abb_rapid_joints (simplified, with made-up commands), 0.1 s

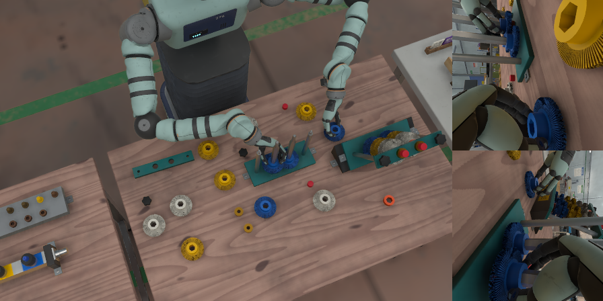R joints 73 32 -56 96 54 -64 7, 604 36 52, 58 -8 -81, 22 97 6, 31, tips 13 22 105, 18 64 106, 4 67 105. L joints 44 81 -44 116 53 -38 6, 566 300 27, 52 27 -81, -52 85 -6, 31, tips 14 -22 104, 17 -65 107, 4 -67 105. Torso joints 153. Base. Camera 1094 -308 1525, -37 13 -92, 37 93 -1
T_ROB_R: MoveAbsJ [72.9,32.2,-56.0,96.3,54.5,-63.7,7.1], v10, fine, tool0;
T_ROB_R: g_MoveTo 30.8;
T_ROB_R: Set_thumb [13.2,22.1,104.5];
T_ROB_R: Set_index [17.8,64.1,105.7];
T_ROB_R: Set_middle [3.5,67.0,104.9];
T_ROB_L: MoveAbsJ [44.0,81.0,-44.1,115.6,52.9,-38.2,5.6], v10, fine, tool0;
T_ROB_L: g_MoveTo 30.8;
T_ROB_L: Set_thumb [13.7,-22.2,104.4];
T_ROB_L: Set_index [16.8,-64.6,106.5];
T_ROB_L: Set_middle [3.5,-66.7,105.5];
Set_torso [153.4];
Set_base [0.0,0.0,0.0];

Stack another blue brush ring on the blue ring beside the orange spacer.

T_ROB_R: MoveAbsJ [73.3,32.5,-55.8,96.6,55.0,-64.3,7.3], v20, fine, tool0;
T_ROB_R: g_MoveTo 31.0;
T_ROB_R: Set_thumb [13.2,21.3,104.5];
T_ROB_R: Set_index [17.8,64.1,105.8];
T_ROB_R: Set_middle [3.5,66.8,104.9];
T_ROB_L: MoveAbsJ [47.1,83.1,-44.4,117.2,57.7,-39.5,4.4], v150, fine, tool0;
T_ROB_L: g_MoveTo 16.3;
T_ROB_L: Set_thumb [14.6,-34.4,101.0];
T_ROB_L: Set_index [16.6,-52.2,104.7];
T_ROB_L: Set_middle [3.5,-66.4,105.4];
